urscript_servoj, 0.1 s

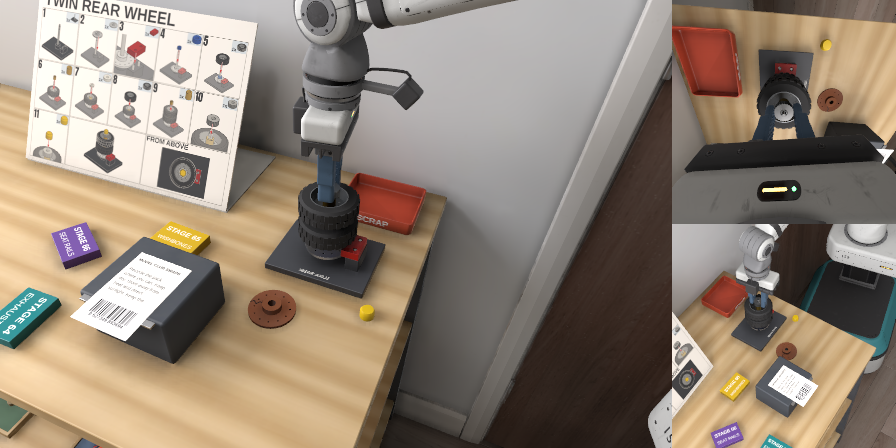R joints 20 33 79 0 68 -16, 631 -205 136, 0 0 -100, 6 100 0, 26. Torso joints 317. Camera 553 304 492, 10 -77 -63, -99 -17 4
servoj([0.3430, 0.5761, 1.3775, -0.0048, 1.1884, -0.2811])
rq_move(195)
set_torso([0.317])

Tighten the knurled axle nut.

servoj([0.3408, 0.5750, 1.3775, -0.0066, 1.1832, 0.2016])
rq_move(254)
